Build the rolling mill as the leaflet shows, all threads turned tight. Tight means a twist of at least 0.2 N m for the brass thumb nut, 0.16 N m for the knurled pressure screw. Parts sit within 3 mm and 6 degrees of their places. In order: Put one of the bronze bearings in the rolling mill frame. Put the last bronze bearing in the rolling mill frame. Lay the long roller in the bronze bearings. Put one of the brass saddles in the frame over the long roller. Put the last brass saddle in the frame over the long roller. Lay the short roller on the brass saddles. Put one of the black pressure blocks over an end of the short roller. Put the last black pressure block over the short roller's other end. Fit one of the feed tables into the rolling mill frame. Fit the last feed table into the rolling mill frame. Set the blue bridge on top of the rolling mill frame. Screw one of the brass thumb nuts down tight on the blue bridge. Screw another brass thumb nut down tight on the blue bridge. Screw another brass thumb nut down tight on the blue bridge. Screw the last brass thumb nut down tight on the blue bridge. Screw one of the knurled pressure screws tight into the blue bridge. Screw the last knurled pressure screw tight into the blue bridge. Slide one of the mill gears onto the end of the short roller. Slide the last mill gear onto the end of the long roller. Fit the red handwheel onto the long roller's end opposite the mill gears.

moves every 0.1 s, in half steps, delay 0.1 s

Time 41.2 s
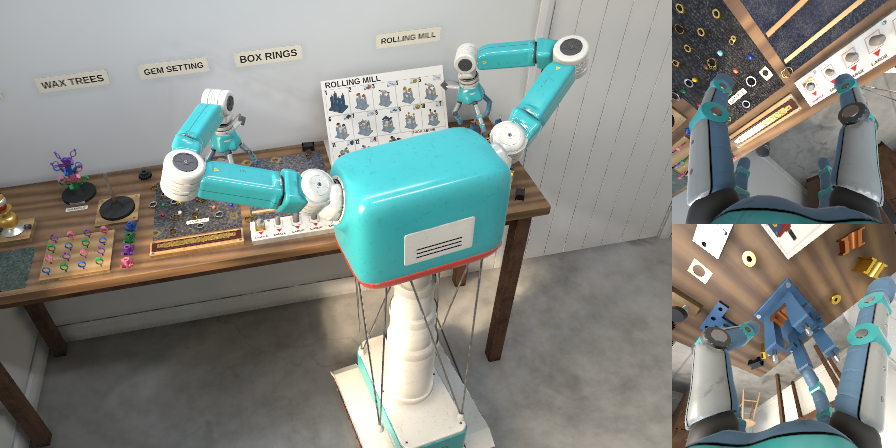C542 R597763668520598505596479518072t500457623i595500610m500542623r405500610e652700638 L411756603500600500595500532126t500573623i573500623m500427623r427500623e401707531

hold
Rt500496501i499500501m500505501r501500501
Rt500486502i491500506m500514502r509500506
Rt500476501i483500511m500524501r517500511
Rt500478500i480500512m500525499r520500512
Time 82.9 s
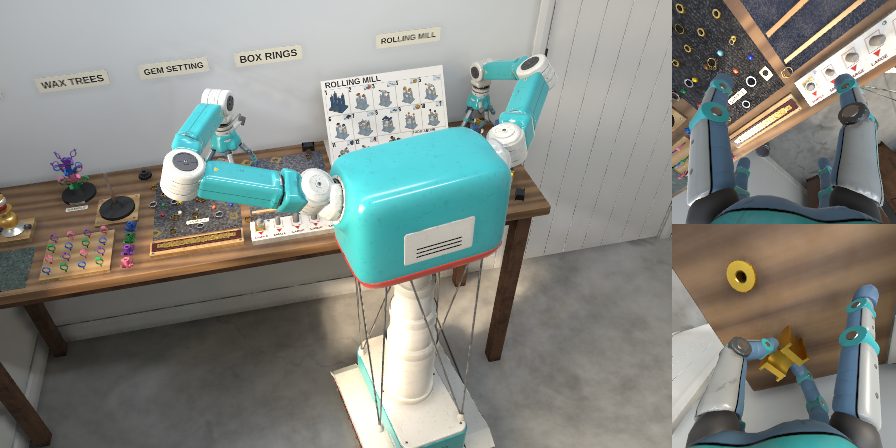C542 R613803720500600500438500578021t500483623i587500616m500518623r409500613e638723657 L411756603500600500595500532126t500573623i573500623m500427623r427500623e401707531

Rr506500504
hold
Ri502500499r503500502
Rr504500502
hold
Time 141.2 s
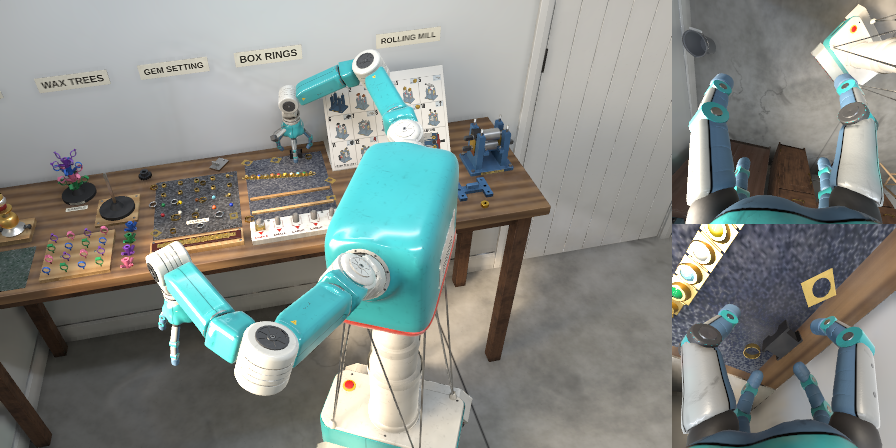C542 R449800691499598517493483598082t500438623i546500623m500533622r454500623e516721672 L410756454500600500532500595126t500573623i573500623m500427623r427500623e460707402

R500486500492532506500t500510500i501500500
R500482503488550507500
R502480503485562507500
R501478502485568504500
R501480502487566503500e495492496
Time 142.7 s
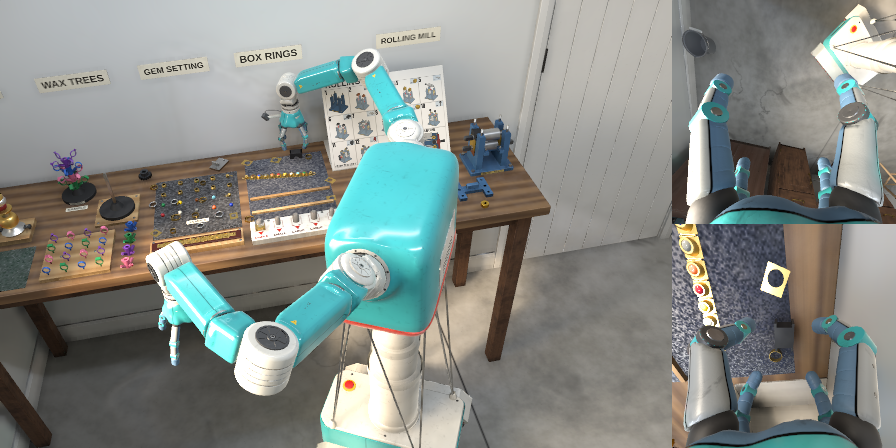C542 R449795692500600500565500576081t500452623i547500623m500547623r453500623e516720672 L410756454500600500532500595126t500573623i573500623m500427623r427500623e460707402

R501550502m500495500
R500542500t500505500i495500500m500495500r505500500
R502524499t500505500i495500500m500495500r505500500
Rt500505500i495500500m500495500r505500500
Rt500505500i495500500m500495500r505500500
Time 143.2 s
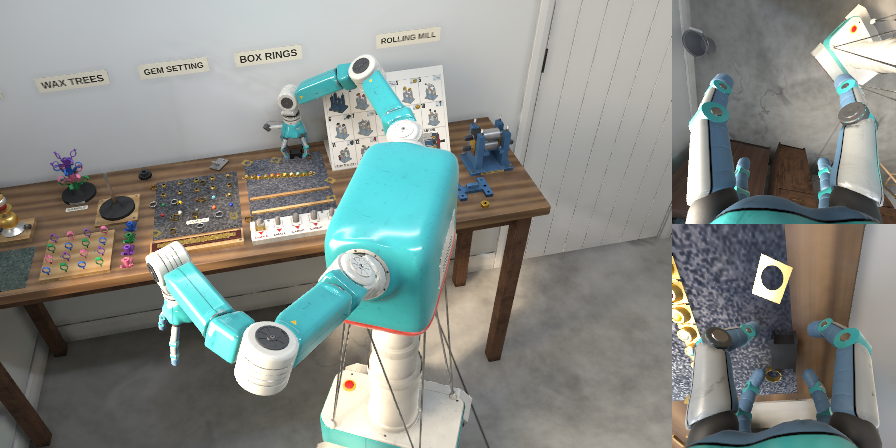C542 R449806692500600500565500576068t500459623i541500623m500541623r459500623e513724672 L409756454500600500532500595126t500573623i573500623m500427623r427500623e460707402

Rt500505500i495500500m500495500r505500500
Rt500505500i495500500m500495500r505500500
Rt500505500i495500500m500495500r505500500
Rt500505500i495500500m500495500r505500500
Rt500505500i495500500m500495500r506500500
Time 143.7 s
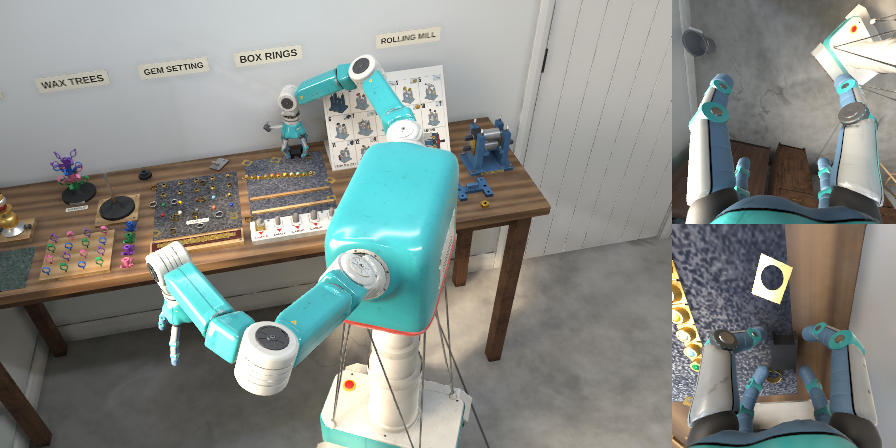C542 R449806692500600500565500576054t500467623i534500623m500534623r466500623e513724672 L410756454500600500532500595126t500573623i573500623m500427623r427500623e460707402

Rt500505500i495500500m500495500r506500500
Rt500505500i495500500m500495500r506500500
Rt500505500i495500500m500495500r506500500
Rt500501500i495500500m500495500r506500500
Rt500504498i495500498m500496498r505500498
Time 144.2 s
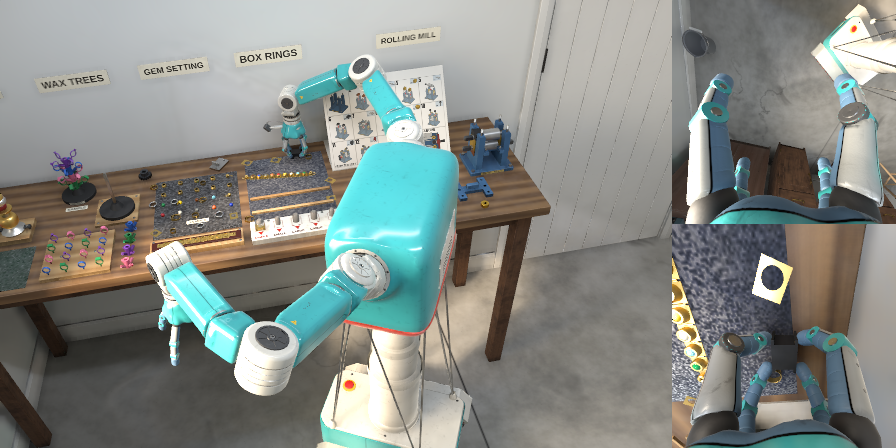C542 R449806692500600500565500576040t500474624i527500624m500527623r474500624e514724672 L410756454500600500532500595126t500573623i573500623m500427623r427500623e460707402

Rt500510496i486500494m500486495r514500494
Rt500517493i478500490m500478490r522500489
Rt500517492i476500488m500476489r524500488
Ri477500489
hold
R500492500
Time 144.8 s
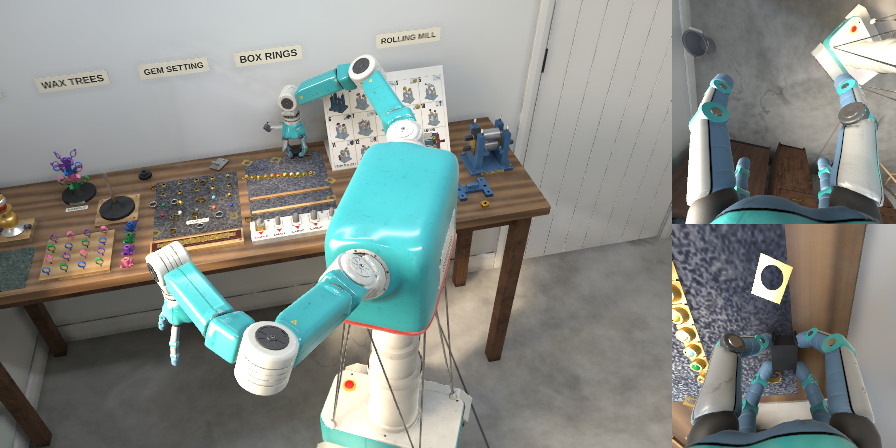C542 R449806692500600500565500576035t500476622i525500622m500525622r476500622e513725672 L409756454500600500532500595126t500573623i573500623m500427623r427500623e460707402

R500470500
R503444498
R509422485500506500500
R518410471499518498500
R533416451499532498500
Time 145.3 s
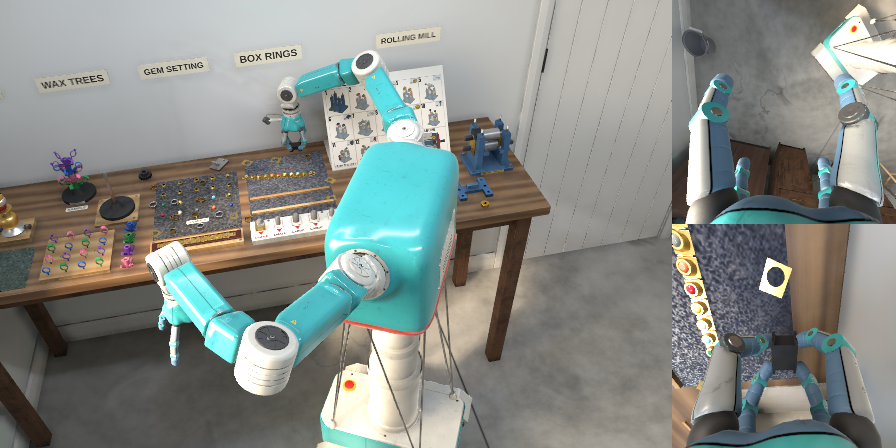C542 R450796691500600500566500575035t500476622i525500622m500525622r476500622e517720672 L409756454500600500532500595126t500573623i573500623m500427623r427500623e460707402

R549428439500542500500
R563438441500548500500
R572440449500552500500
R583444463499552498500
R587450478499548498500
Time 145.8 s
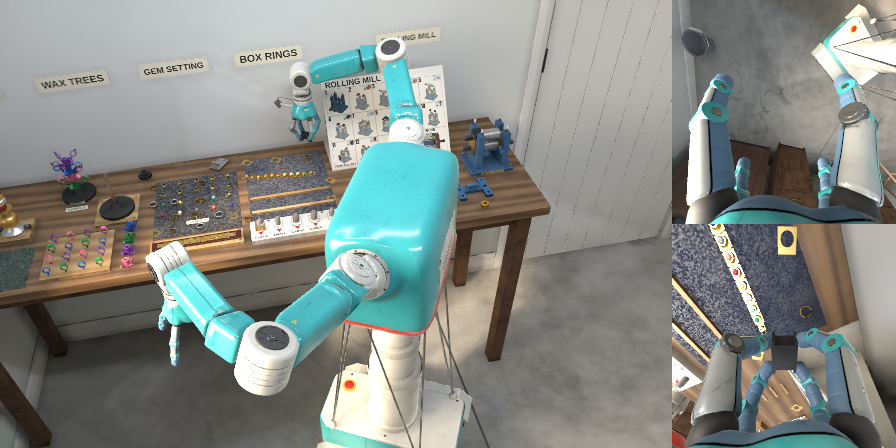C542 R463777677500600501590500544035t500476622i525500622m500525622r476500622e535711673 L410756454500600500532500595126t500573623i573500623m500427623r427500623e460707402

R574462491499536498500
R556474497499522498500
R530486499500510500500
hold
hold
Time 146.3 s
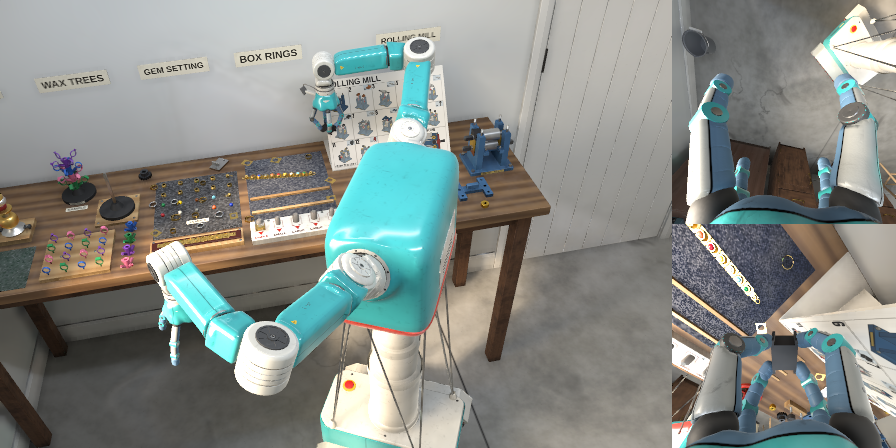C542 R480769673500600500599500517035t500476622i525500622m500525622r476500622e553712671 L410756454500600500532500595126t500573623i573500623m500427623r427500623e460707402

R500498500499500498500
hold
hold
B493500496
B482500488
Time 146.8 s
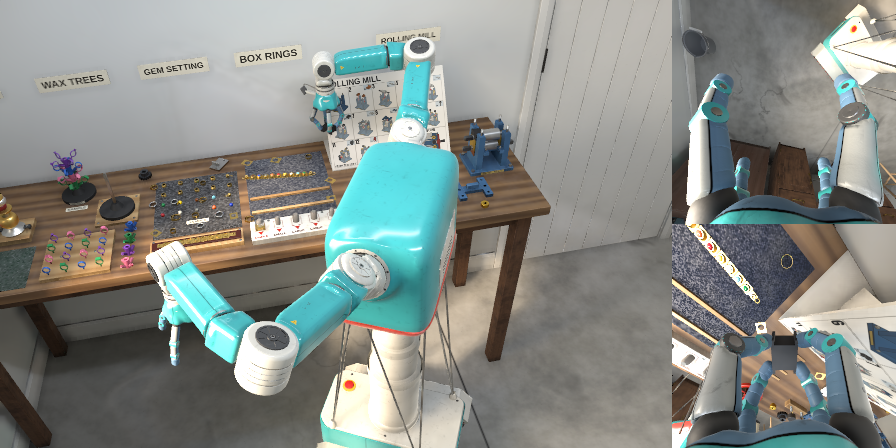C542 R480769673500600500599500517035t500476622i525500622m500525622r476500622e552712671 L410756454500600500532500595126t500573623i573500623m500427623r427500623e460707402

B470500479
B458500471
R506494498 L504496499 B449500463
B443500457
R503496500 B438500452
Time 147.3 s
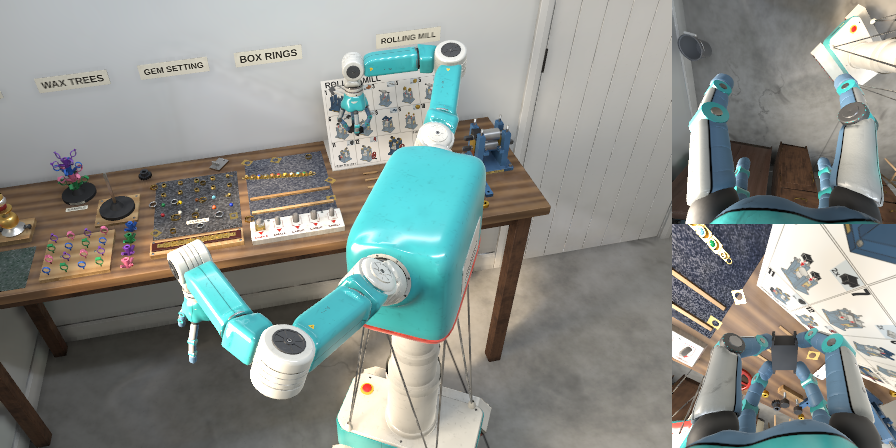C542 R507769669501600500600500510035t500476622i525500622m500525622r476500622e579712662 L421756455500600500538500592126t500573623i573500623m500427623r427500623e468707400

L500498500 B436500448
B438499446
L500498500 B442499446
R497498500500500500500 B449500446
B459499450
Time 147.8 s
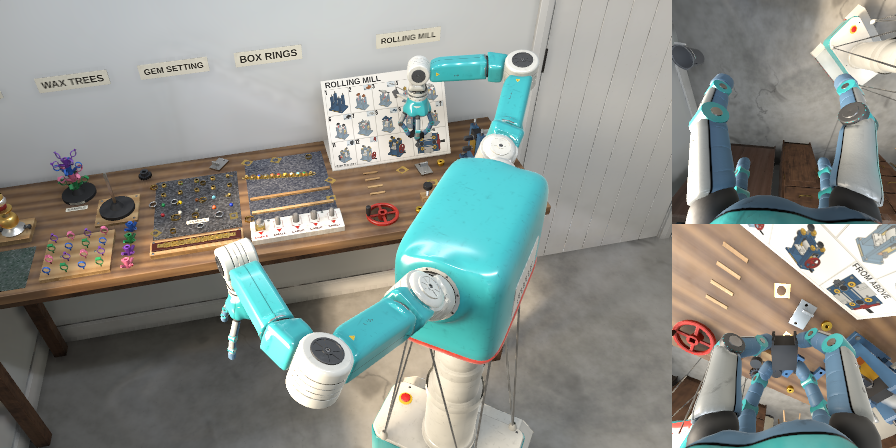C542 R555769657500600500600500498035t500476622i525500622m500525622r476500622e625712641 L444756456500600500549500587126t500573623i573500623m500427623r427500623e483707395

B470499458
B482499465
R497498502
L497500500
R494498502
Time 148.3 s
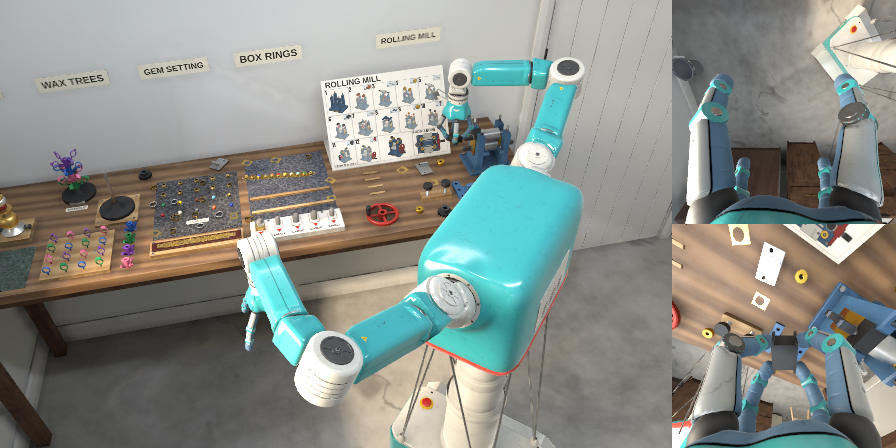C542 R581769651500600500599500488035t500476622i525500622m500525622r476500622e649712629 L451756461500600500557500582126t500573623i573500623m500427623r427500623e484707397

Rt500515493m501477488r522500489 L504498495
hold
hold
R500498500 L498498501
hold
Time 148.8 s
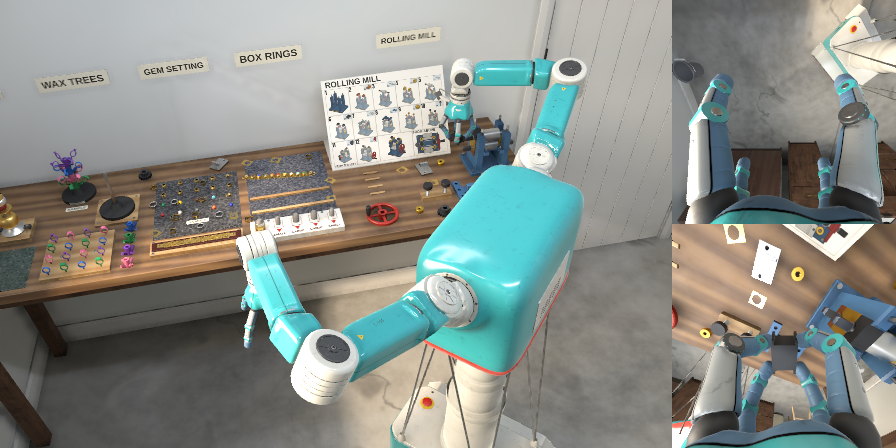C542 R581769651500600500599500488035t500476622i525500622m500525622r476500622e650712628 L451756461500600500558500582126t500573623i573500623m500427623r427500623e484707397

hold
hold
R504472502500504500500 B500500500
R513448507500508500500
R538436519500516500500
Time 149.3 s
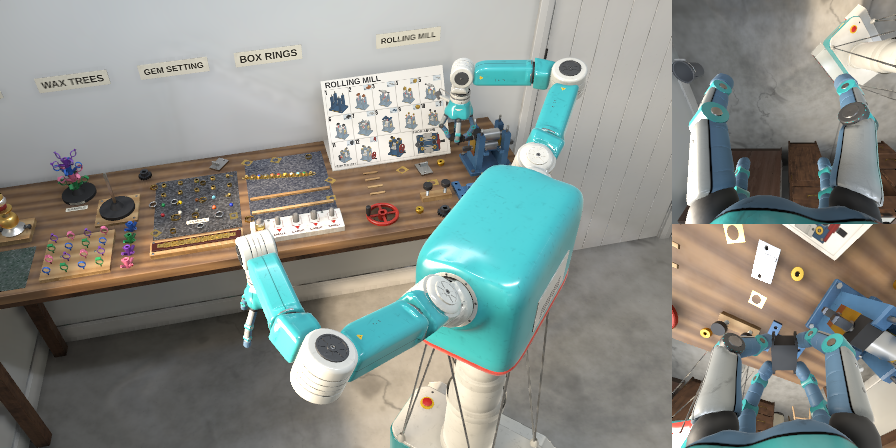C542 R582767651500600500599500486035t500476622i525500622m500525622r476500622e650712628 L450756462500600500558500582126t500573623i573500623m500427623r427500623e484707397

R562438531500522500500
R580454541500526500500
R588476548502528499500
R591494548502530499500m501477488
R591504548500530500500m501477488
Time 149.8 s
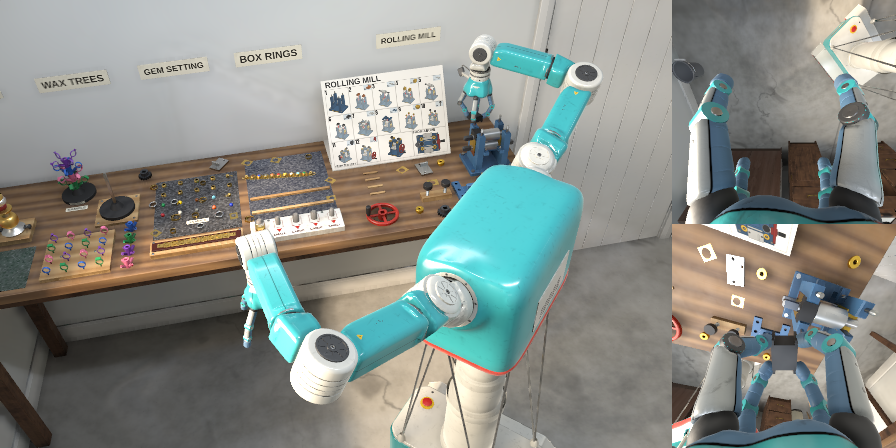C542 R598755660500600500594500466035t500476622i525500622m500525622r476500622e659713623 L451756462500600500558500582126t500573623i573500623m500427623r427500623e484707397

R590516547500526500500m501477488
R584524543502524499500m501477488e526516482
R564528534502518499500m501477488
R542526521500510500500m501477488
R520514510502504499500m501477488
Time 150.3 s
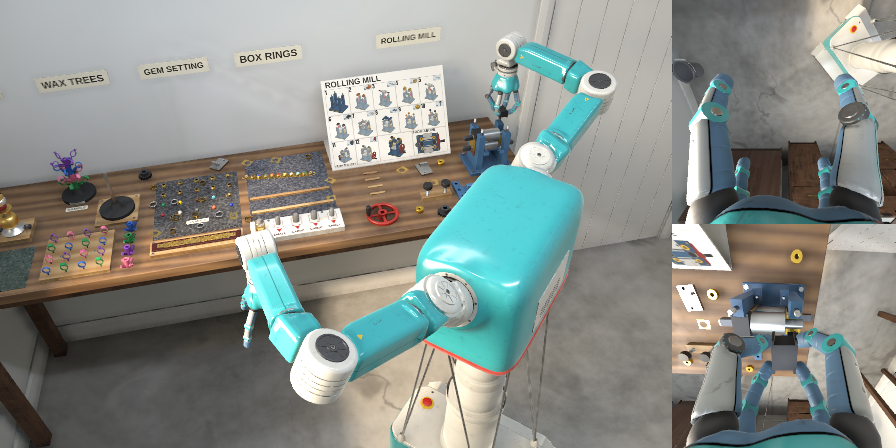C542 R621760672500600500584500445035t500476622i525500622m500525622r476500622e667717617 L451756462500600500558500582126t500573623i573500623m500427623r427500623e484707397

R507502502m501477488
Rm501477488
Rm501477488
Rm501477488
Rm501477488
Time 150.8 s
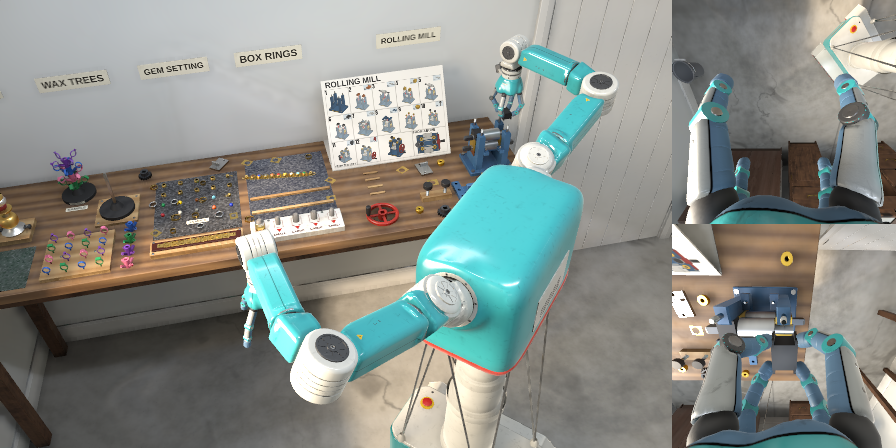C542 R623763673500600501583500444035t500476622i525500622m500525622r476500622e668717616 L451756462500600500558500582126t500573623i573500623m500427623r427500623e484707397

Rm501477488
Rm501477488
R499500498m501477488
R499516496m501477488
R502532493501502502500m501477488
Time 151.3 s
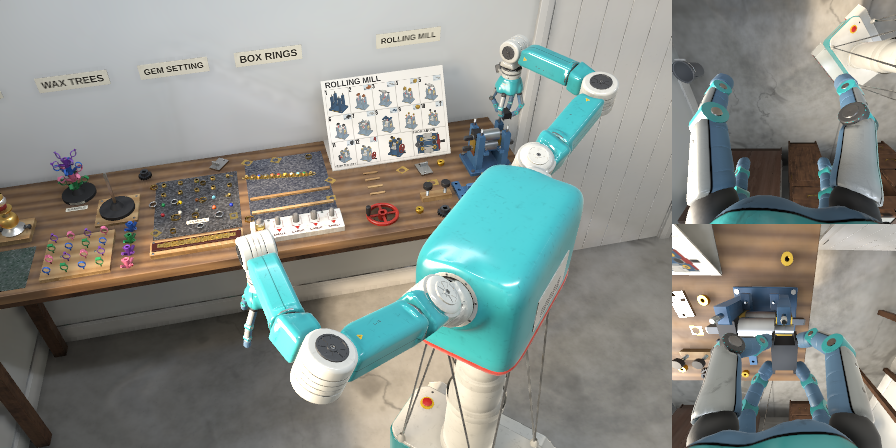C542 R623763673500600501583500444035t500476622i525500622m500525622r476500622e668717616 L451756462500600500558500582126t500573623i573500623m500427623r427500623e484707397

R504536495m502477488
R503532498m502477488
R502526499m502477488
R502522499m502477488
R502520499m502477488
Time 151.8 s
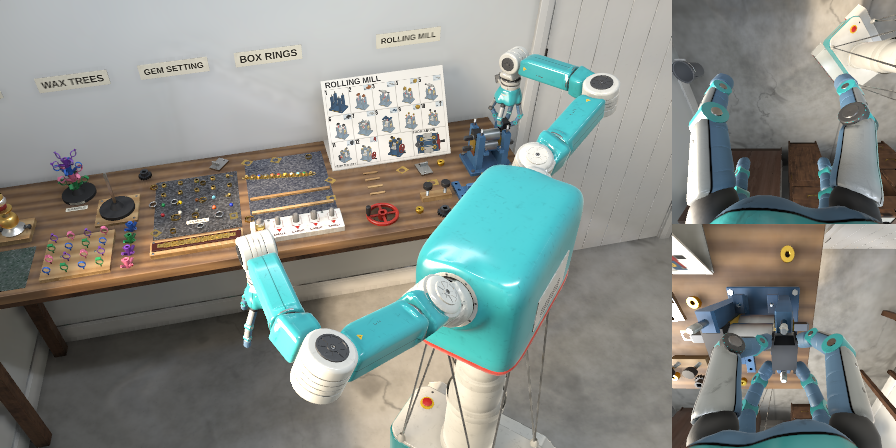C542 R623772672500600501582501443035t500476622i525500622m500525622r476500622e669718615 L451756462500600500558500582126t500573623i573500623m500427623r427500623e484707397

R502522499m502477488
R503514500m502477488
Rm502477488
Rm502477489
Rm502477489
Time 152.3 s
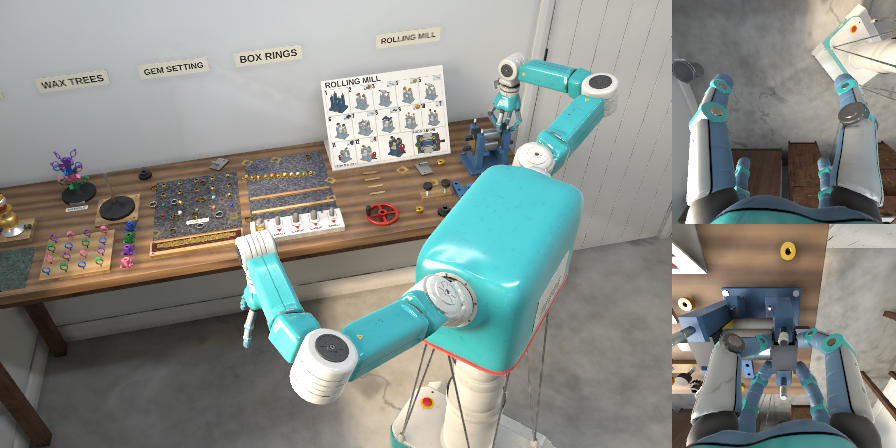C542 R623776672500600501582501443035t500476622i525500622m500525622r476500622e669717615 L450756462500600500558500582126t500573623i573500623m500427623r427500623e484707397

Rt500512496i483500493m501482493r517500493
R503500500t500504499i494500498m500494498r506500498
R503502500t500499500i501500500m500501500r499500500
Rt500498500i502500500m500502500r498500500
Rt500497499i503500500m500503500r498500500
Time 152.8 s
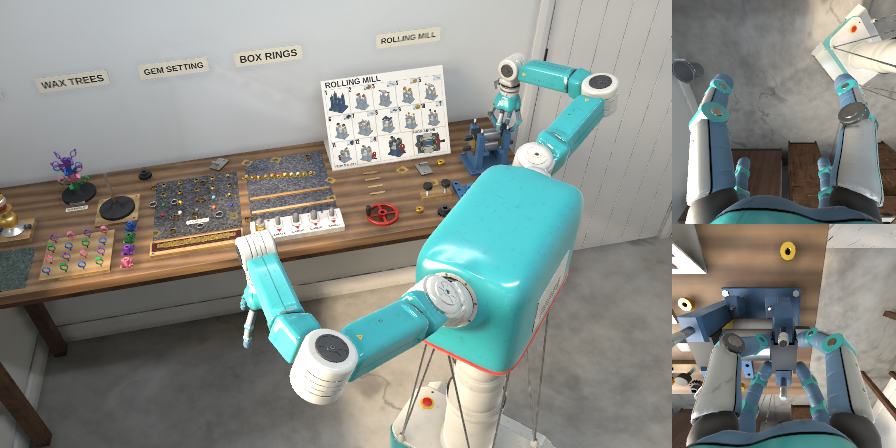C542 R623777672500600501582501443038t500475623i526500623m500526623r474500623e669717615 L450756462500600500558500582126t500573623i573500623m500427623r427500623e484707397

Rt500497500i504500500m500504500r497500500
R502492499t500494500i507500500m500507500r493500500
R499466498t500493500i505500500m500505500r493500500
R496438498t500495500r495500500
R490414497498494501500t500498500r498500500e495504506
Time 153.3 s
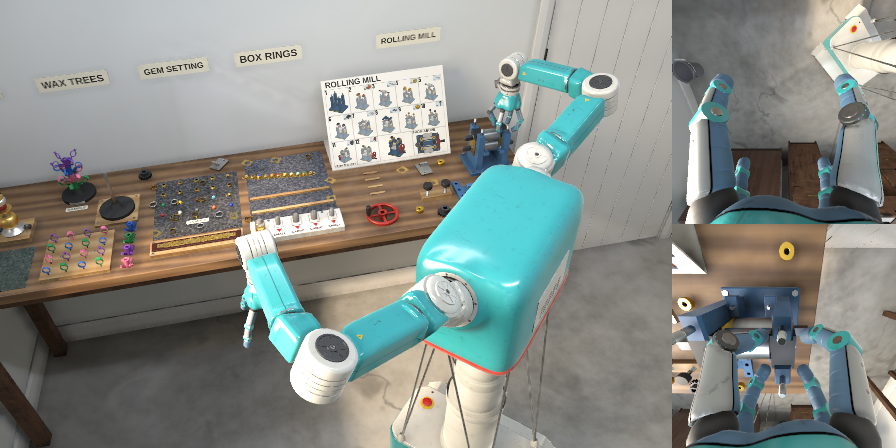C542 R624774672500600501582501443051t500468623i532500623m500532623r468500623e669717615 L451756462500600500558500582126t500573623i573500623m500427623r427500623e484707397

R478404497498488501500
R444428496500480500500t500501500
R411464493500472500500
R395498493500466500500
R395522493500464500500
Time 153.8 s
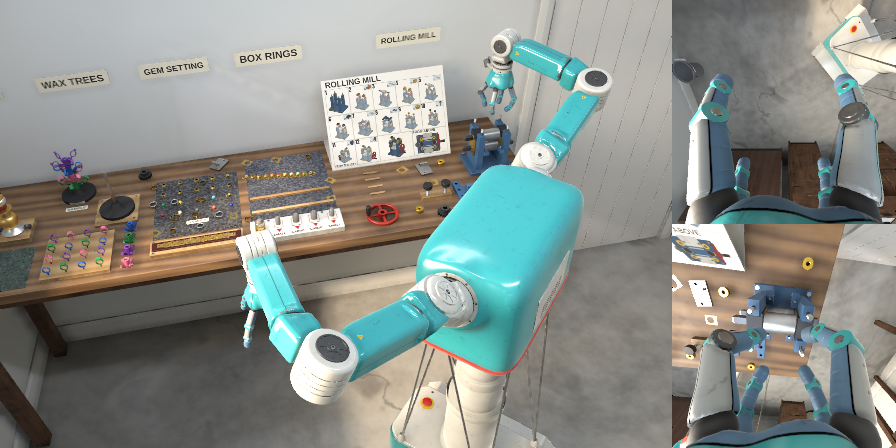C542 R612756671499600501590501456054t500466623i533500623m500533623r466500623e662715620 L451756462500600500558500582126t500573623i573500623m500427623r427500623e484707397

R397536491500462500500
R401544490500460500500
R405552492500460500500
R411560493500460500500
R415566492500460500500
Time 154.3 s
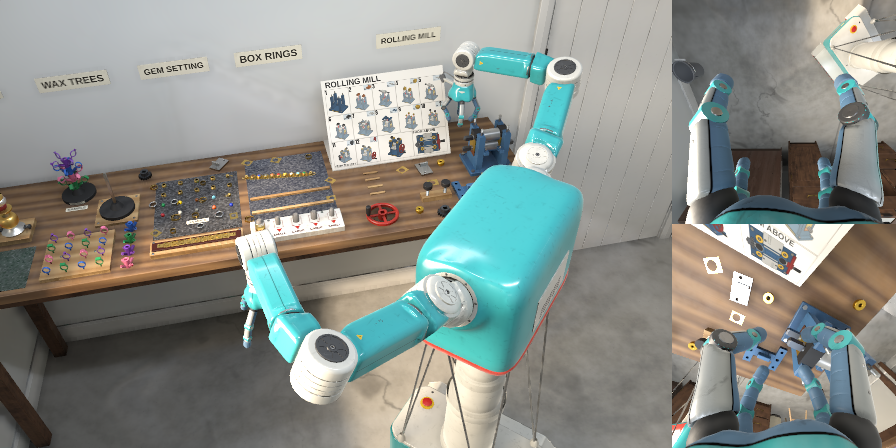C542 R584766670500600501600500490054t500466623i533500623m500533623r466500623e645712630 L450756462500600500558500582126t500573623i573500623m500427623r427500623e484707397

R421572493498462501500
R432580494498468501500e435512520
R445584495501472502500
R464572495501478502500
R483558498500486500500
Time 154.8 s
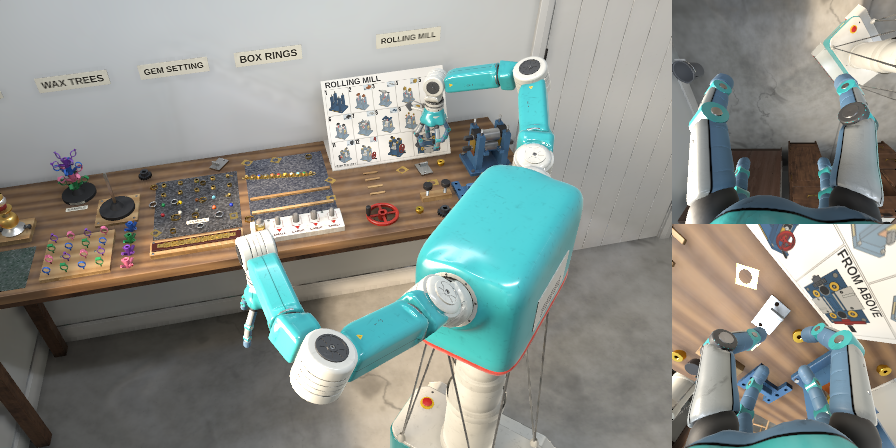C542 R564787668500600500597500523054t500466623i533500623m500533623r466500623e627715637 L450756462500600500558500582126t500573623i573500623m500427623r427500623e484707397

R494530499
hold
R502496499501500502500
hold
hold
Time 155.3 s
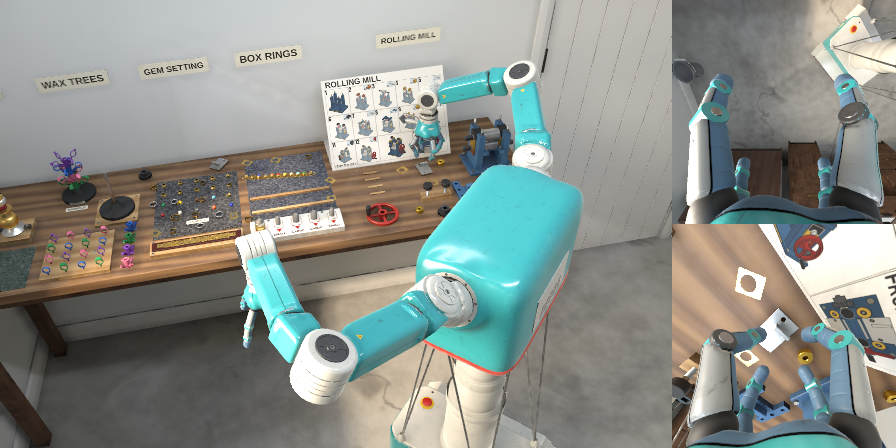C542 R561795668500600500595500530054t500466623i533500623m500533623r466500623e623718639 L450756462500600500558500582126t500573623i573500623m500427623r427500623e484707397

hold
Rt500479500i489500502m500489502r511500502
Rt500479502m500487501
Rt500472498i488500501m500478492r513500501
Rt500470493i487500499m500478491r514500499
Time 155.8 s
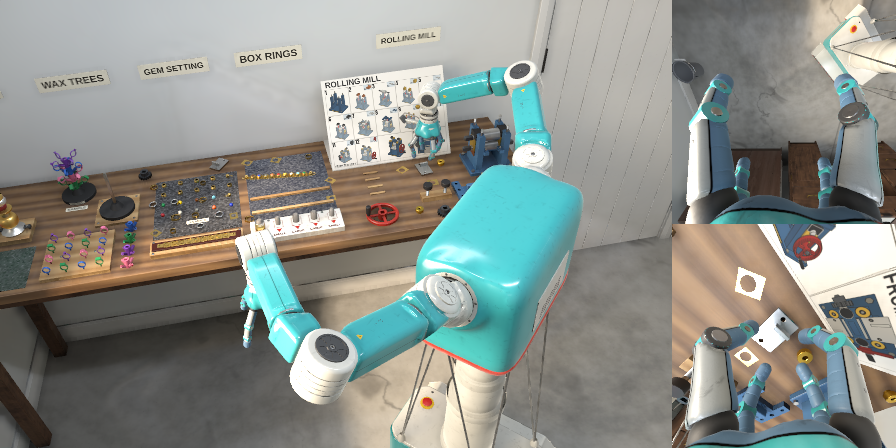C542 R561795668500600500596500530062t500451624i528500625m500527624r471500625e623718639 L450756462500600500558500582126t500573623i573500623m500427623r427500623e484707397

Rt500471490m500479489r510500498
Rt500478491m500482487
Rt500485493m500483486
Rt500490495m500485485
Rt500491495m500487484
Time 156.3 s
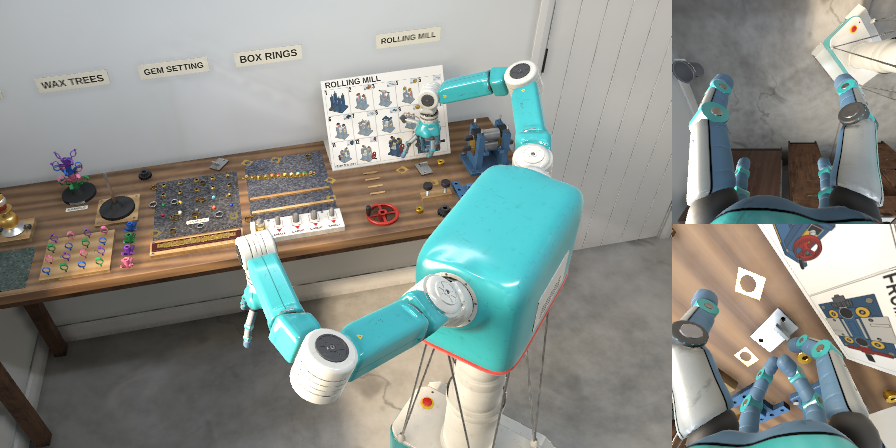C542 R561795668500600500596500530069t500415614i515500624m500497608r484500623e623718639 L450756462500600500558500582126t500573623i573500623m500427623r427500623e484707397

Rt500491494m500489483
Rt500492494m500493486
Rt500493494m500496488
R500502500m500499491
R501522502m500500493
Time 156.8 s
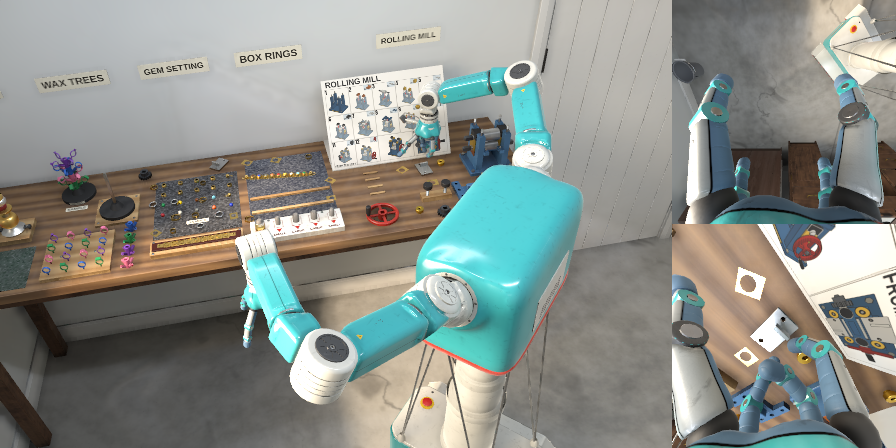C542 R561795668500600500596500530066t500403607i515500624m500482586r485500623e623718639 L450756462500600500558500582126t500573623i573500623m500427623r427500623e484707397

R501542502
R501550502
R501544502
R501526502
hold
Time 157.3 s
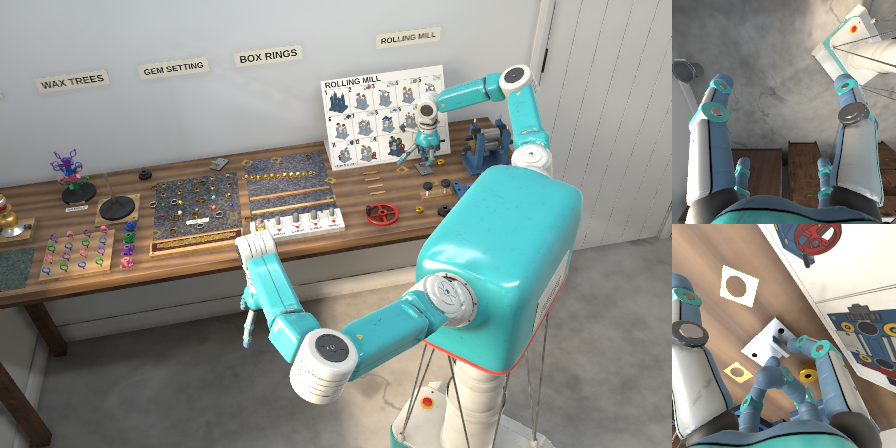C542 R561805669500600500596500530068t500401606i515500624m500483580r485500623e621722640 L450756462500600500558500582126t500573623i573500623m500427623r427500623e484707397

Ri501500500
Ri502500500
hold
Ri503500500
Ri483500492r502500500
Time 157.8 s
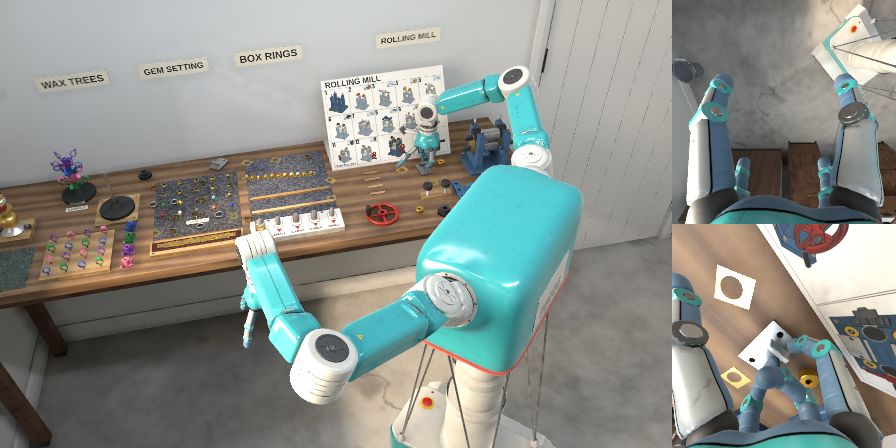C542 R561806669500600500596500530068t500401606i515500623m500483579r485500623e620723640 L450756462500600500558500582126t500573623i573500623m500427623r427500623e484707397

Ri481500491r518500491
Rr520500489
Ri486500492r519500488
Ri483500489r519500487
Ri483500488r519500486
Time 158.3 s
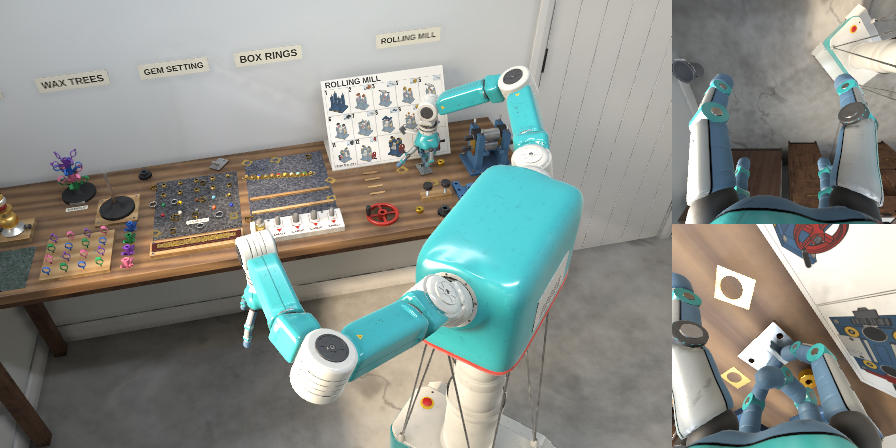C542 R561807669500600500596500530068t500401606i505500619m500483579r490500621e620723640 L450756462500600500558500582126t500573623i573500623m500427623r427500623e484707397

hold
hold
hold
Ri484500489
hold
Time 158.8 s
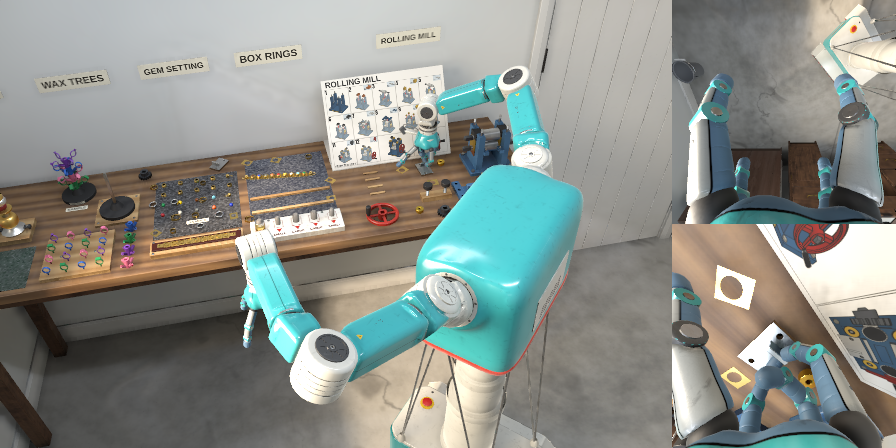C542 R561807669500600500596500530068t500401605i504500619m500483579r490500621e620723640 L450756462500600500558500582126t500573623i573500623m500427623r427500623e484707397

hold
R502472499
R503442498500502500500
R512418496500510500500
R526408495500522500500
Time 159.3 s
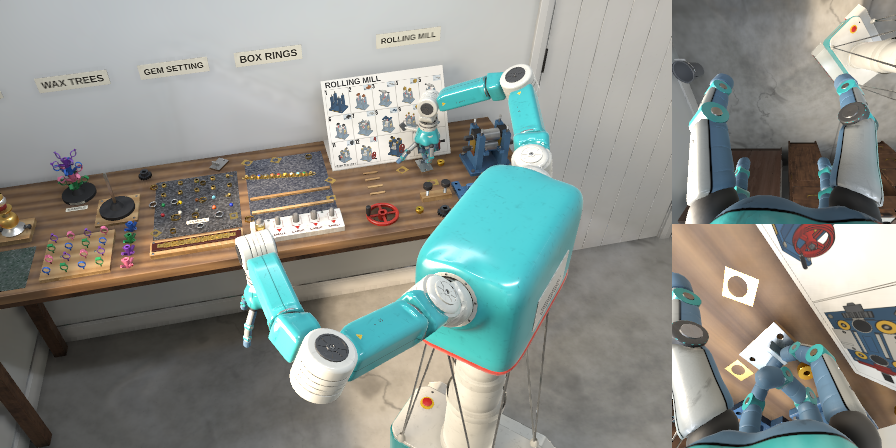C542 R561801669500600500596500529068t500401605i504500619m500483579r490500621e622720639 L450756462500600500558500582126t500573623i573500623m500427623r427500623e484707397

R547410492500536500500
R564418488500550500500
R573424486499562498500
R576426484499568498500
R578428483500572500500
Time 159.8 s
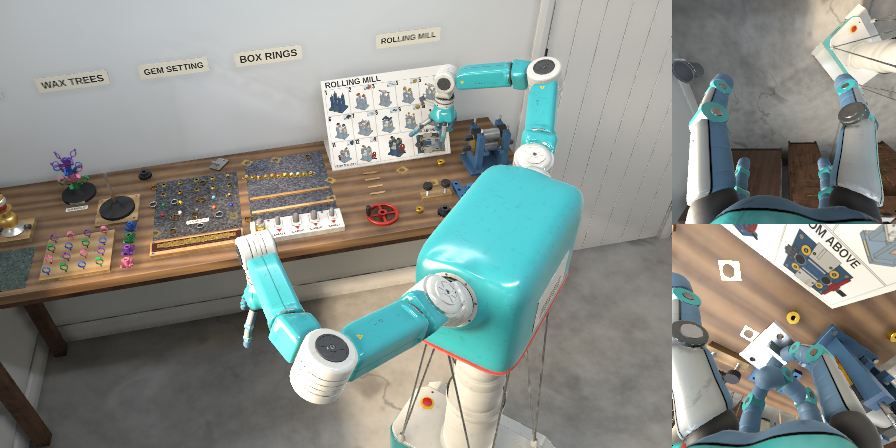C542 R575779666500600500600500491068t500401605i504500619m500483579r490500621e638713634 L451756462500600500558500582126t500573623i573500623m500427623r427500623e484707397

R581434483500574500500
R583438483499576498500
R586442484499576498500
R591452483500574500500e568520457
R594464480500570500500
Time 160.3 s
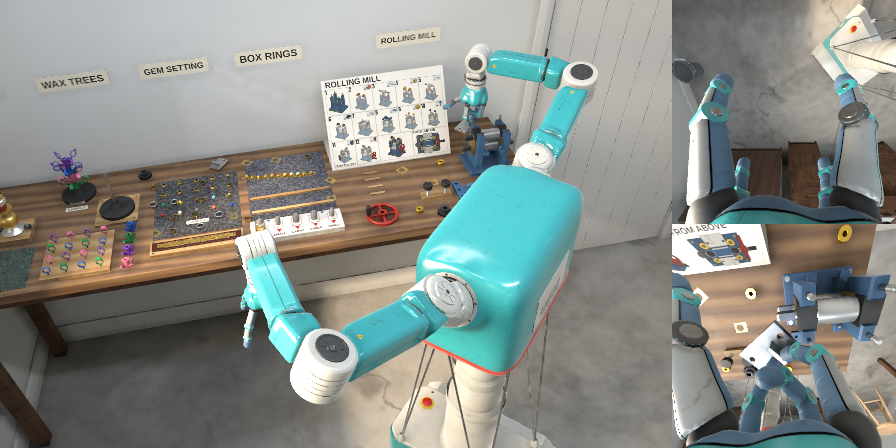C542 R597762661500600500571500429068t500401605i504500619m500483579r490500621e658713623 L451756462500600500558500582126t500573623i573500623m500427623r427500623e484707397

R589496481497564500500
R581526483499556498500
R551542491500540500500
R522544496500524500500
R504528499499510498500
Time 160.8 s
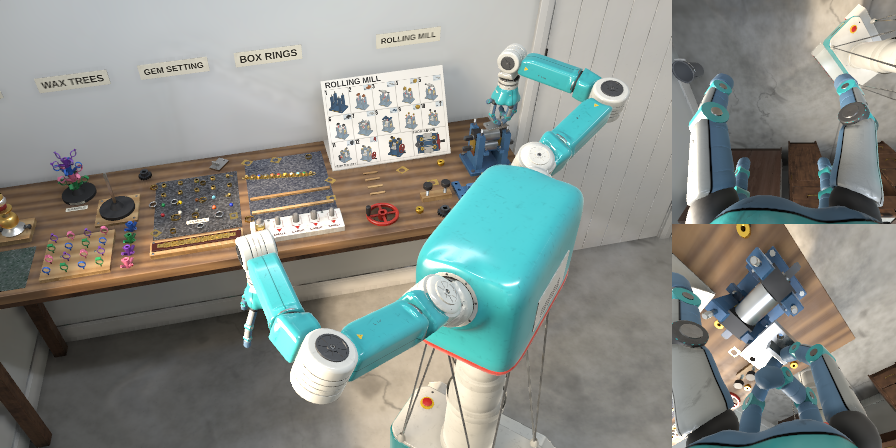C542 R618763657499600500523500403069t500401605i504500619m500483579r490500621e673719611 L451756462500600500558500582126t500573623i573500623m500427623r427500623e484707397

R500508500
R500498500500500500500
hold
hold
R503504498503500508500
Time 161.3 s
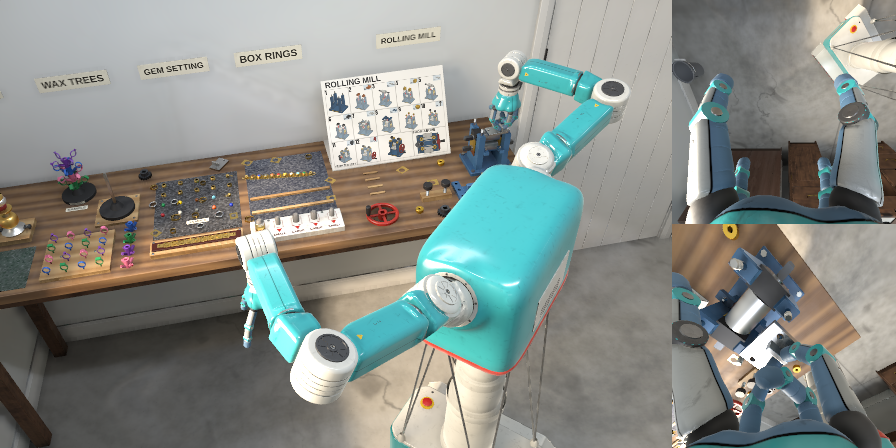C542 R619767657500600500519500402069t500401605i504500619m500483579r490500621e674719610 L451756462500600500558500582126t500573623i573500623m500427623r427500623e484707397

R506514495507500512500
R508524494506498511500e518520481
R505530496502498506500e511516489
R502540499
R502548499
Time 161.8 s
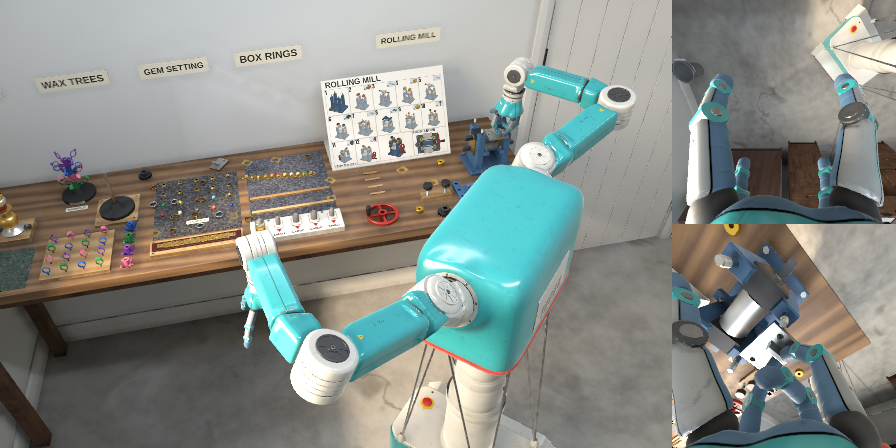C542 R619772656493600503520505402069t500400605i504500619m500483579r490500621e677722607 L451756462500600500558500582126t500573623i573500623m500427623r427500623e484707397

R501544502
R499534506501500502500
R501526504
R501518502
R500508500
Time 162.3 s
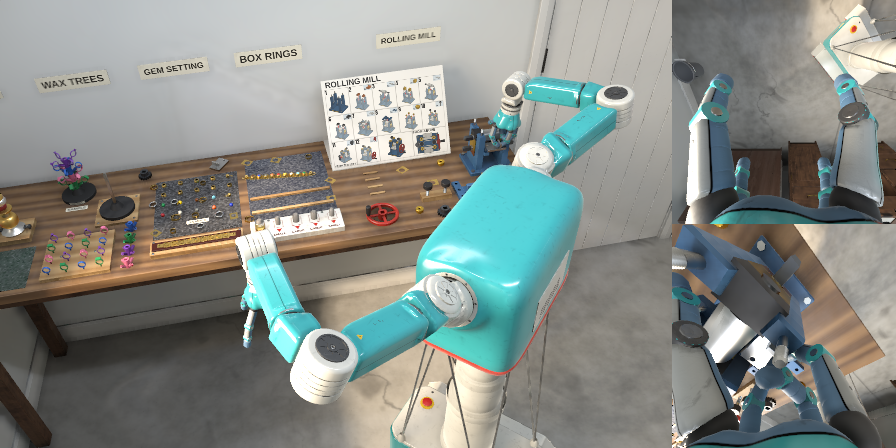C542 R619784657492600503519505402069t500400605i504500619m500483579r490500621e677722607 L451756462500600500558500582126t500573623i573500623m500427623r427500623e484707397

hold
hold
hold
Ri513500503r490500499
Ri511500501
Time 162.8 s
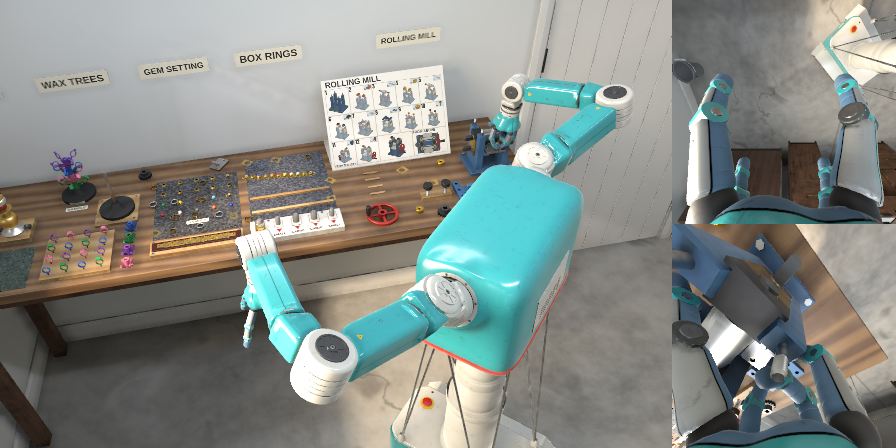C542 R619785657492600503520505402069t500400605i504500619m500483579r490500621e677722607 L451756462500600500558500582126t500573623i573500623m500427623r427500623e484707397

Ri510500500r490500499
Ri512500503r493500501
Ri505500503r500500502
Ri501500504r504500503
Ri498500502
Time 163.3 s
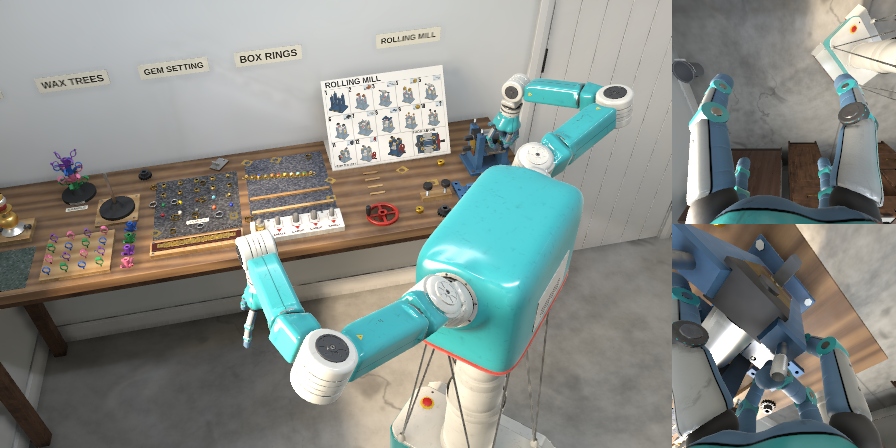C542 R619785657492600503520505402069t500400605i518500621m500483579r480500621e677722607 L451756462500600500558500582126t500573623i573500623m500427623r427500623e484707397

Ri497500501r504500501
Ri498500500
hold
hold
R500474497
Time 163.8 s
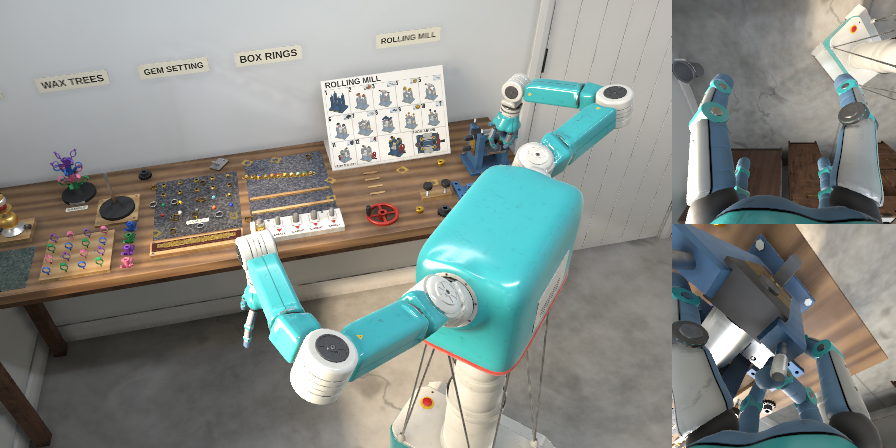C542 R619785657492600503519505402069t500400604i515500623m500483579r485500623e677722607 L451756462500600500558500582126t500573623i573500623m500427623r427500623e484707397

R501444494e507504492
R500418497e502506499
R494406502500502500500e493498508
R466416499497516500500e478484524
R436436489495534496500e460478543
